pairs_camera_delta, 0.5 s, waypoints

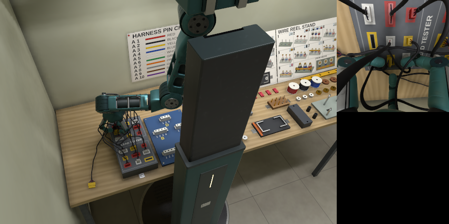R -236 83 1361, 1 70 71, -17 70 -69, 37, tips 0 -27 137, 23 13 136, -23 13 137. Base. Camera 1924, 2 -67 -75

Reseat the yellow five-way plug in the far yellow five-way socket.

position x=+0 y=+0 z=+1 rotation rx=-0.3 ry=-0.1 rz=-0.2 grip=+1 thumb thumb_x=+0 thumb_y=+0 thumb_z=+1 index index_x=+0 index_y=+0 index_z=+1 middle middle_x=+0 middle_y=+0 middle_z=+0
